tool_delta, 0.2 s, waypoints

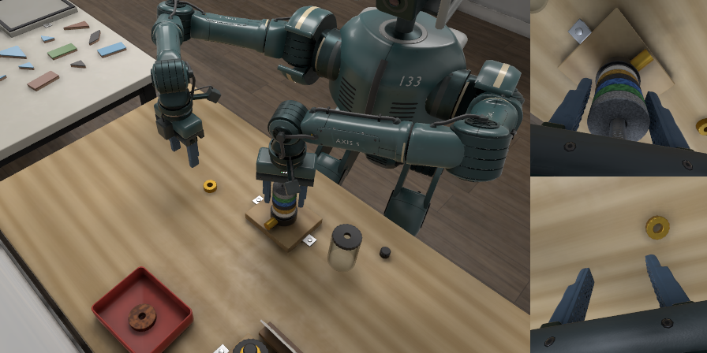R -176 737 734, 1 100 0, 68 -1 -74, 59. L 45 739 607, 0 100 1, -99 0 16, 59. Base. Camera 1639, 1 74 67, 100 -1 0

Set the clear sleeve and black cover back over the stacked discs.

R500500500 L500500500500500500509 B500500500
